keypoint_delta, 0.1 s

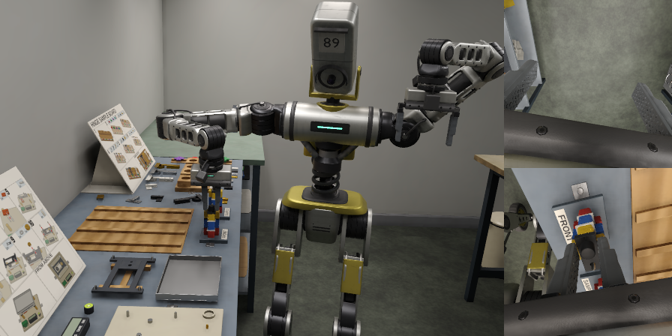R -98 489 1215, 0 99 14, -100 0 -1, 23. L 437 243 1101, 0 100 0, 98 0 -21, 110. Base. Camera 595, 1 29 96, 100 -4 0

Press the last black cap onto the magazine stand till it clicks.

R500499499507500500493500500 L500500500 B500500500
